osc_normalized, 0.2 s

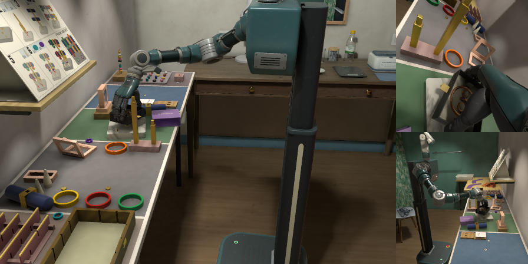R 575 -52 87, 0 0 -100, 30 95 0, 96, tips 16 -17 121, 21 110 122, 4 108 125, -12 107 122, -28 102 103. Base. Camera 28 1382 707, 17 -89 -42, -98 -18 0

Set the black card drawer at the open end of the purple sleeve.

[0.000, 0.000, 0.000, 0.000, 0.000, 0.000, -0.99, 0.000, 0.000, 0.000, 0.000, 0.000, 0.000, 0.000, 0.000, 0.000, 0.000, 0.000, 0.000, 0.000, 0.000, 0.000, -0.090, 0.148, -0.057]
